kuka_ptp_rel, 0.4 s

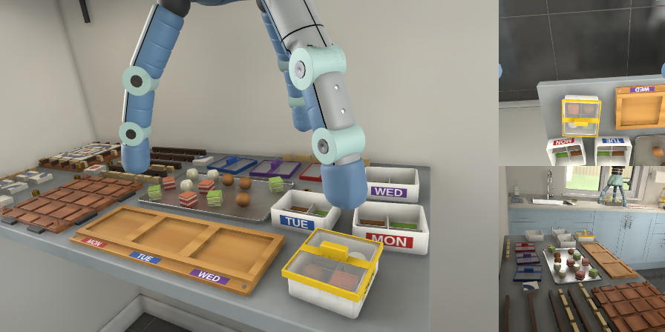R joints 14 10 101 2 62 -104, 436 -103 1090, 0 0 -100, 0 100 0, 142, tips 0 -82 147, 71 41 147, -71 41 147. Torso joints 279. Base. Camera 344 -282 1146, 41 85 -34, 88 -47 -11

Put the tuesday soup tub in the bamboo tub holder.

PTP_REL {A1 -0.29, A2 0.91, A3 -1.00, A4 -0.16, A5 0.33, A6 0.36}
SET_base({forward 10.8, left 1.1, turn_left 1.24})
